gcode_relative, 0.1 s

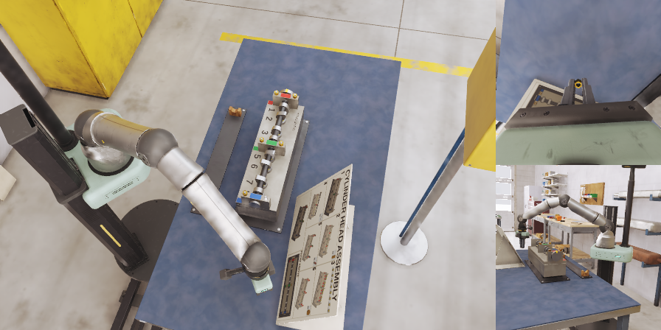R 213 -641 62, 0 -1 -100, 27 96 -1, 12. Base. Camera 64 -971 1347, 23 46 -86, 83 -55 -7

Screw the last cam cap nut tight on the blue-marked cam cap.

G91 G1 X10.9 Y12.1 Z14.2 A-0.1 B-0.1 C10.3 S0.4
